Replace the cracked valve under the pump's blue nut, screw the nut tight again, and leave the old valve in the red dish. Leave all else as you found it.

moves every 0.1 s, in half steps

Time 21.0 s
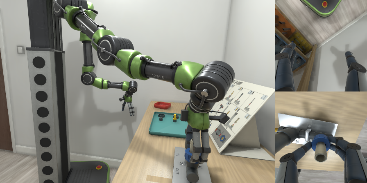C510 R544565359500600499494499400041t500469645i512527646m488527646e480490397 L482603575500600500441500581126t500575645i512426647m488426647e408532559

R499498501500624500500t500497500i500503500m500503500
R496498504501642499500
R495496507500648497500
R495496507502650496500
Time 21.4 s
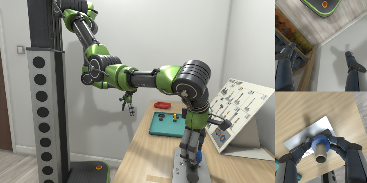C510 R544565358499600499427498431045t500466645i512529646m488529646e469506404 L482603575500600500441500581126t500575645i512426647m488426647e407532559

R497496506502650496500i500501500m500501500
R500496506500650497500t500501500i500503500m500503500
R500496506500650497500
R501496504499642496500t500503501i500497501m500497501
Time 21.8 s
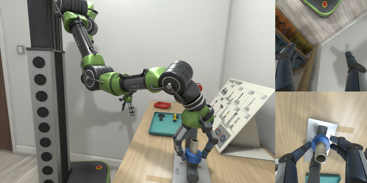C510 R543565359498600500400498507047t500467645i512531646m488531646e461516414 L482603575500600500441500581126t500575645i512426647m488426647e408532559

R500496503499606496500t500504501
R501496501497556497500t500499500
R499496501499484499500t500503499i500499499m500499499
R499498501499420501500t500510497i500494498m500494498
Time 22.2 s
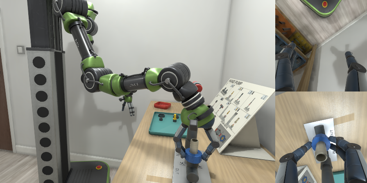C510 R544565359500600500405500532042t500468645i512528647m488528647e460519418 L482603575500600500441500581126t500575645i512426647m488426647e408532559

R497498500499378501500t500520494i500487496m500488496
R499498501500358500500t500524492i500484495m500484495
R499496501500350497500t500522493
R499496501503348497500t500523492i500483495m500483495
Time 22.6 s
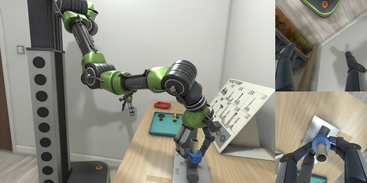C510 R544565359499600499409498459038t500471644i512526646m488526646e463514411 L482603575500600500441500581126t500575645i512426647m488426647e407532559

R499494501503348497500t500523493
R499494501503348497500
R499494501503348500500
R499494501503354500500t500517495i500487497m500487497
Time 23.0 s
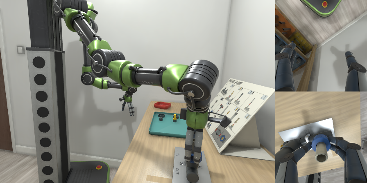C510 R544565359500600498468498405038t500471644i512526646m488526646e473501402 L482603575500600500441500581126t500575645i512426647m488426647e407532559

R499494501503392500500t500506499i500496499m500496499
R497494503503442500500t500499500i500501500m500501500
R499496501503516500500t500498500i500503500m500502500
R497496503500578500500i500503500m500503500
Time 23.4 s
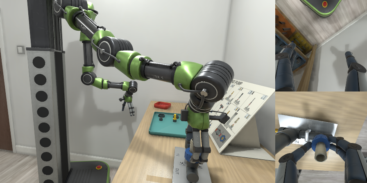C510 R544565359500600499493499400043t500468644i512528646m488528646e479491397 L482603574500600500441500581126t500575645i512426647m488426647e408532559

R497496503500620500500
R496496504501640499500
R497496506503646497500
R497496506503650497500
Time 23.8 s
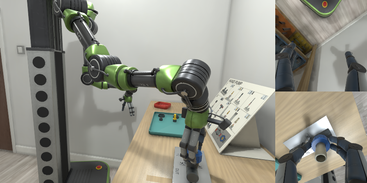C510 R544565358499600499427499431045t500467644i512530646m488529646e469506404 L482603575500600500441500581126t500575645i512426647m488426647e407532559

R497496506500650497500
R497496506500650497500
R498496504500650497500
R500496503499644496500t500499501i500497501m500497501
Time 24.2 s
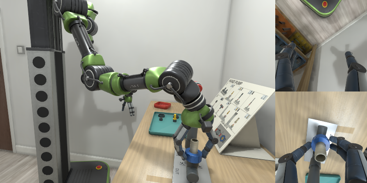C510 R543565359498600500400498507045t500467644i512530646m488530646e461516414 L482603575500600500441500581126t500575645i512426647m488426647e408532559

R501496504499606496500t500504500i500497500m500497500
R503496503499556496500t500513497i500491498m500491498
R500498503499482499500t500522494i500485496m500485496
R499498501497420500500t500523493i500483495m500483495
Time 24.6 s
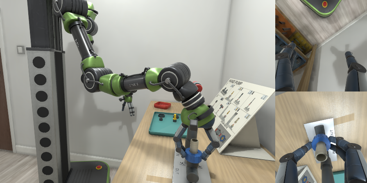C510 R544565359500600500405500531039t500471644i512527646m488526646e460519418 L482603575500600500441500581126t500575645i512426647m488426647e408532559

R497496500499378501500t500522493i500481495m500482495
R499496501500358500500t500522493
R499496501501352499500i500482495
R499496501503348497500
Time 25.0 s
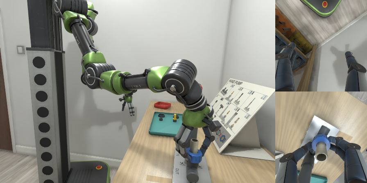C510 R544565359498600499409498459038t500471644i512526646m488526646e463514411 L482603575500600500441500581126t500575645i512426647m488426647e407532559

R499496501503348497500
R499496501503346497500
R499496501501346499500
R500496503503354500500
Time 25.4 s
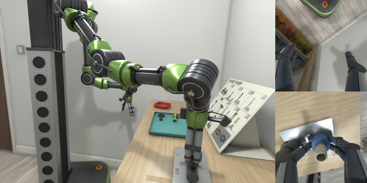C510 R544565359500600498468498405038t500470644i512526646m488525646e473501402 L482603575500600500441500581126t500575645i512426647m488426647e408532559

R500494503503394500500
R498494504504438502500
hold
hold
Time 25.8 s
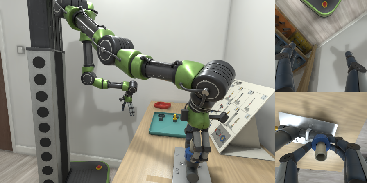C510 R544565359500600500503500400038t500470644i512526646m488526646e480490397 L482603574500600500441500581126t500575645i512426647m488426647e408533559

hold
hold
R499496501500496500500t500517496i500487497m500487497
R499496501500502500500t500506499i500495499m500496499
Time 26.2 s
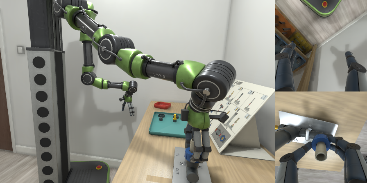C510 R544564359500600500505500400038t500470644i512526646m488526646e481489397 L482603575500600500441500581126t500575645i512426647m488426647e407532559

R499496501499542499500t500499500i500501500m500501500
R499498501499588499500t500498500i500502500m500502500
R497498503500624497500t500498500i500503500m500503500
R496498504501642499500
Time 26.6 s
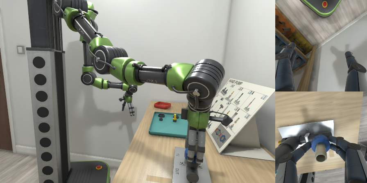C510 R544565358499600498461498408044t500467645i512528646m488529646e475498400 L482603575500600500441500581126t500575645i512426647m488426647e407532559

R494496505503648497500m500501500
R497496506503650497500
R497496506502650496500
R500496506500650497500
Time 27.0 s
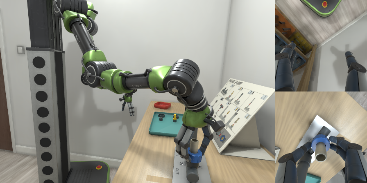C510 R544565359499600500406499466045t500467645i512529646m488529646e464512409 L482603575500600500441500581126t500575645i512426647m488426647e407532559

R500498506500650497500
R500496503499642496500t500503501i500497501m500497501
R500496503499606496500t500504501i500497501
R501496501497556497500t500501501i500497500
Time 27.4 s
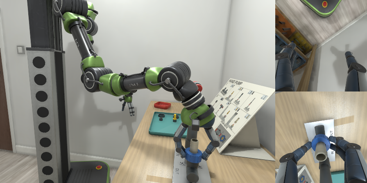C510 R544564359500600501406500535042t500468646i512528647m488528647e460518418 L482603575500600500441500581126t500575645i512426647m488426647e408532559

R500498503499484499500t500505499i500496499m500496499
R499498501497422500500t500514496i500489497m500489497
R499498501500378500500t500522492i500483494m500483494
R499496501500358500500t500521493i500484495m500485495
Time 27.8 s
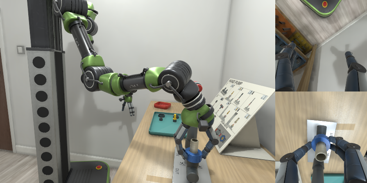C510 R544565359499600500400499498038t500470645i512526646m488526646e460517416 L482603575500600500441500581126t500575645i512426647m488426647e408532559

R499496501501350499500t500522493i500483495m500484495
R499494501500348497500t500521494
R499494501503348497500i500483495
R499494501503348497500
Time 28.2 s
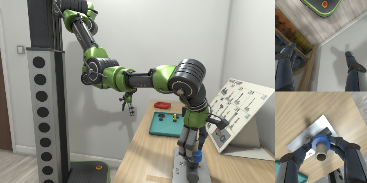C510 R544565359499600498433498426038t500470644i512526646m488526646e467509406 L482603575500600500441500581126t500575645i512426647m488426647e407532559

R499494501503348500500
R500494503503354500500t500516496i500487497m500488497
R500494503503390500500t500506499i500496499m500496499
R498494504503442500500t500499500i500501500m500501500
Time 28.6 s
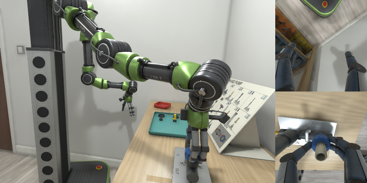C510 R544564359500600499498499400039t500469645i512526646m488526646e478493398 L482603575500600500441500581126t500575645i512426647m488426647e408532559

R500496503503516500500t500498500i500502500m500502500
R499496501500578500500t500497500i500503500m500503500
R497496503500620500500
R494496505501640499500
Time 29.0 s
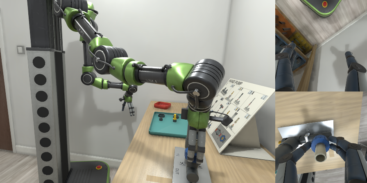C510 R544564358499600498460498408045t500466645i512529647m488529646e475498400 L482603575500600500441500581126t500575645i512426647m488426647e407532559

R494496505503648497500m500501500
R495496507503650497500i500503500m500503500
R497496506502650496500t500501500
R500496506500650497500
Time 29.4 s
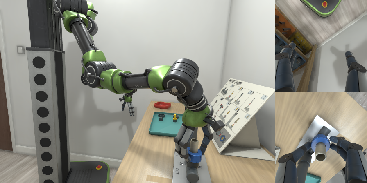C510 R544564359499600500406499466048t500466645i512531647m488531646e464512409 L482603575500600500441500581126t500575645i512426647m488426647e407532559

R500496506500650497500
R500496503499642496500t500503500i500496500m500496500
R500496503499606496500t500504500i500495500
R501496501497556497500m500496500
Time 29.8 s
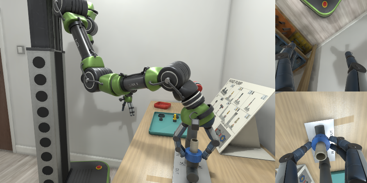C510 R544564359500600501407500536043t500468645i512529647m488529646e460518418 L482603575500600500441500581126t500575645i512426647m488426647e408532559

R499498501499484499500t500502500i500499500m500499500
R499498501499420501500t500509498i500494499m500494499
R497498500499378501500t500518495i500487496m500488497
R499496501500358500500t500523492i500483495m500484495
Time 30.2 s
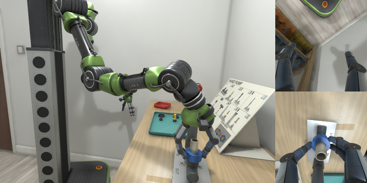C510 R544564359499600499400499498039t500470645i512526646m488526646e461517416 L482603575500600500441500581126t500575645i512426647m488426647e408532559

R499496501501352499500t500522493
R499496501501348499500t500524492i500483495m500483495
R499494501503348497500t500523493
R499494501503346497500
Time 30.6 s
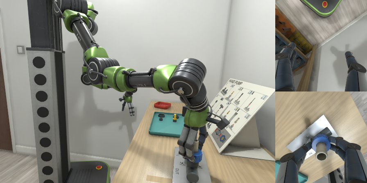C510 R544564359499600498433498426038t500471644i512526646m488526646e467508406 L482603575500600500441500581126t500575645i512426647m488426647e407532559

R499494501504348499500
R499494501503354500500
R498494504503394500500
R498494504503438500500
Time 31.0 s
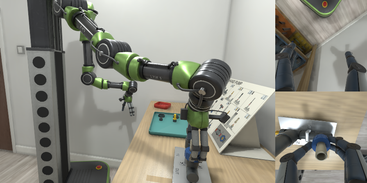C510 R544564359500600499497499400037t500471644i512526646m488526646e478493398 L482603575500600500441500581126t500575645i512426647m488426647e407532559

hold
hold
hold
hold
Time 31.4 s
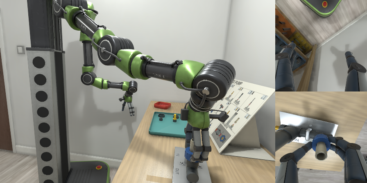C510 R544564359500600500504500400037t500471644i512526646m488526646e480490397 L482603575500600500441500581126t500575645i512426647m488426647e407532559

R499496501500496500500t500518495i500487497m500487497
R499496501500502500500t500506499i500496499m500496499
R499496501500542500500t500499500i500501500m500501500
R499496501500588500500t500498500i500502500m500502500
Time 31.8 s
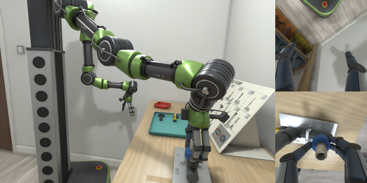C510 R544564359500600499494499400041t500469645i512527646m488527646e480491397 L482603575500600500441500581126t500575645i512426647m488426647e407532559

R499496501501624499500t500498500i500503500m500503500
R497496503501642499500m500502500
R494498505501648499500
R495496507500650497500
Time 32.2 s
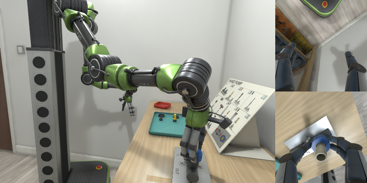C510 R544564358499600499427498431045t500467645i512529646m488530646e469506404 L482603575500600500441500581126t500575645i512426647m488426647e407532559

R495496507500650497500
R497496506500650497500
R498498504499650496500
R500498503499644496500t500499501i500497501m500497501
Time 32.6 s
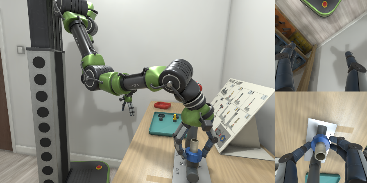C510 R543564359498600500400498507045t500467645i512530646m488530646e461516414 L482603575500600500441500581126t500575645i512426647m488426647e408532559

R503496503497606494500t500505500i500496500m500497500
R501496501499556496500t500514497i500490498m500491498
R500496503499482499500t500523493i500484495m500484495
R499496501500420500500t500523492i500482494m500482495
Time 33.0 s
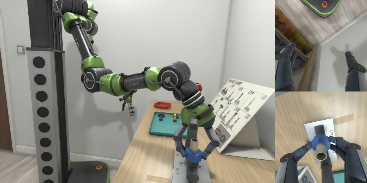C510 R544564359500600500405500531038t500471644i512526646m488526646e460519418 L482603575500600500441500581126t500575645i512426647m488426647e408532559

R499496501500378500500t500523492i500481494
R499496501500358500500i500482495
R499494501500350497500t500522493m500483495
R499494501500348497500
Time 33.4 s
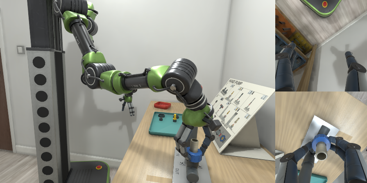C510 R544564359499600499409498459037t500471644i512526646m488526646e463514411 L482603575500600500441500581126t500575645i512426647m488426647e407532559

R499494501503348497500
R499494501503346497500
R499494501503346500500
R499494501503354500500t500517495i500486496m500487496
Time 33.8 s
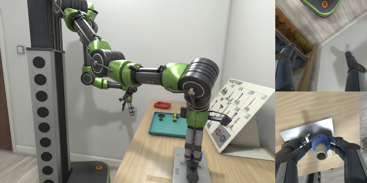C510 R544564359500600498468498405037t500471644i512526646m488526646e473501402 L482603575500600500441500581126t500575645i512426647m488426647e407532559

R500494503503392500500t500506499i500496499m500496499
R500494503504442499500t500499500i500501500m500501500
R499496501503514500500t500498500i500503500m500502500
R497496503501576499500t500498500i500503500m500503500
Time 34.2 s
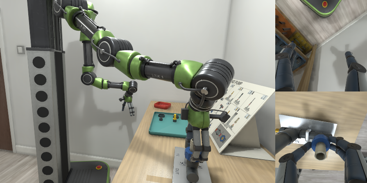C510 R544564359500600499493499400042t500468645i512527646m488527646e479491397 L482603574500600500441500581126t500575645i512426647m488426647e408532559

R496496504500620500500
R496496504501640499500m500502500
R497496506501648499500i500501500
R497496506503650497500
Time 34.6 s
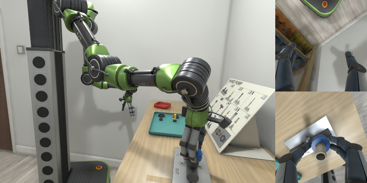C510 R544564358499600499427498431045t500467645i512529646m488529646e469506404 L482603575500600500441500581126t500575645i512426647m488426647e407532559

R497496506502650496500
R497496506500650497500
R500496506500650497500
R501496504499642496500t500499501i500497501m500497501
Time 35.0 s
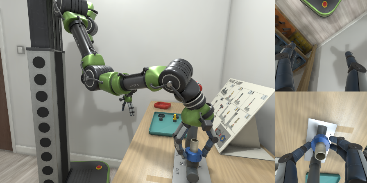C510 R543564359498600500400498507045t500467645i512530646m488529646e461516414 L482603575500600500441500581126t500575645i512426647m488426647e408532559

R503496503499606496500t500504500i500497500m500497500
R501496501497556497500t500513497i500490498m500491498
R500498503499488499500t500523493i500484495m500484495
R499496501499430499500t500523493i500482495m500483495
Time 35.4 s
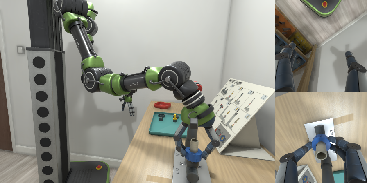C510 R544564359500600500405500532038t500471644i512527646m488526646e460518418 L482603575500600500441500581126t500575645i512426647m488426647e408532559

R497496503500390500500i500481494m500482495
R499496501500372500500i500482495
R499496501499364499500
R499494501500362497500t500522493
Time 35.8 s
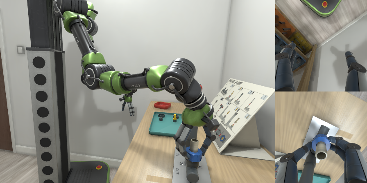C510 R544564359499600499406499466037t500471644i512526646m488526646e463514412 L482603575500600500441500581126t500575645i512426647m488426647e407532559

R499494501501362499500
R499492501501362499500
R499492501503362500500
R499490501503368500500
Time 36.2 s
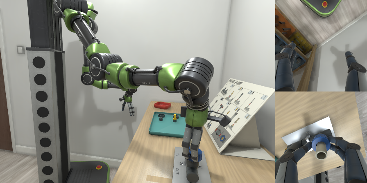C510 R544564359500600498454499411037t500471644i512526646m488526646e470504403 L482603575500600500441500581126t500575645i512426647m488426647e407532559

R500490503503404500500
R500490503503444500500
hold
hold
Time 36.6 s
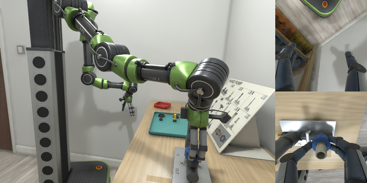C510 R544564359500600500485500401037t500471644i512526646m488526646e477495399 L482603574500600500441500581126t500575645i512426647m488426647e407533559

hold
hold
R499494501500498500500t500517496i500486497m500487497
R499496501500502500500t500506499i500495499m500495499
R499498501500538500500t500499500i500501500m500501500
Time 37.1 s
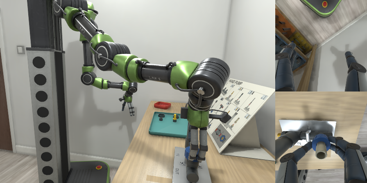C510 R544563359500600500486500401038t500471644i512526647m488526646e477495399 L482603575500600500441500581126t500575645i512426647m488426647e407532559

R499498501500580500500t500498500i500502500m500502500
R499498501499612499500t500497500i500503500m500503500
R497498503500628497500
R496498504500634497500
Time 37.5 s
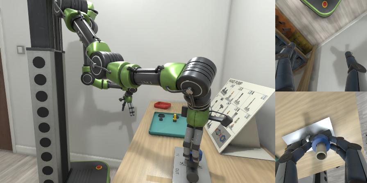C510 R544564359499600499440499420044t500467645i512529647m488529646e470505404 L482603575500600500441500581126t500575645i512426647m488426647e407532559

R497498506502636496500
R497496506500636497500
R497496506500636497500t500501500i500502500m500502500
R498496504500636497500
